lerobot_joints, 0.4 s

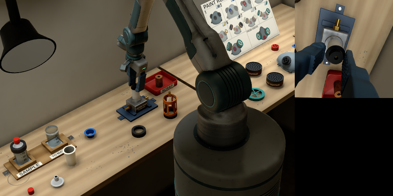R joints 10 47 107 6 16 76, 597 -92 130, 18 0 -98, 98 -3 18, 34. Torso joints 376. Base. Camera -734 884 1279, 63 -49 -60, -65 -76 -6
{"j1.pos": 9.9, "j2.pos": 46.6, "j3.pos": 106.6, "j4.pos": 5.5, "j5.pos": 16.3, "j6.pos": 76.4, "grip.pos": 38, "t1.pos": 375.7, "forward.pos": 0.0, "left.pos": 0.0, "turn_left.pos": 0.0}

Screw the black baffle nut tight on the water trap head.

{"j1.pos": 12.1, "j2.pos": 47.4, "j3.pos": 104.4, "j4.pos": 21.6, "j5.pos": 23.2, "j6.pos": 15.1, "grip.pos": 38, "t1.pos": 375.7, "forward.pos": 0.0, "left.pos": 0.0, "turn_left.pos": 0.0}
